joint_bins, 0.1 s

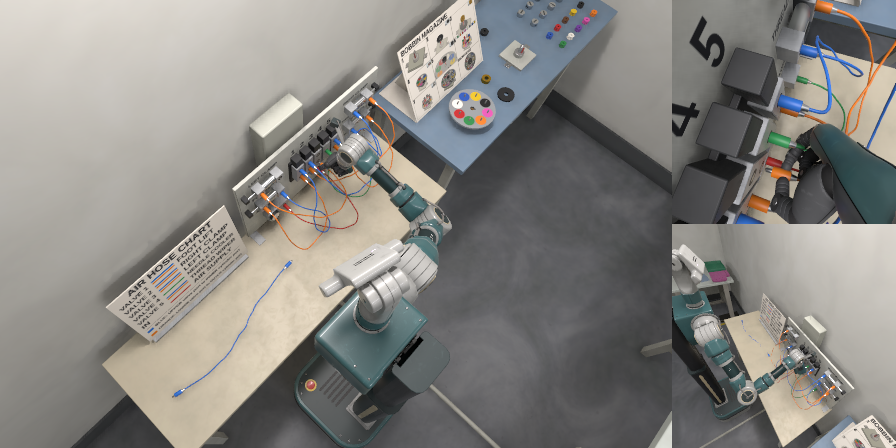R joints 10 43 3 100 43 -91 112, 526 -366 176, 43 57 -70, -4 -76 -64, 1, tips 18 35 106, 18 57 108, 7 45 62, -10 44 56, -22 42 50. Torso joints 783. Base. Camera -30 269 1702, 23 -31 -92, -73 -68 4

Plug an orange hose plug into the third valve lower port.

129 128 128 127 128 128 128 0 128 128 128 128 128 128 128 128 128 128 128 128 128 128 128 128 128 128 128
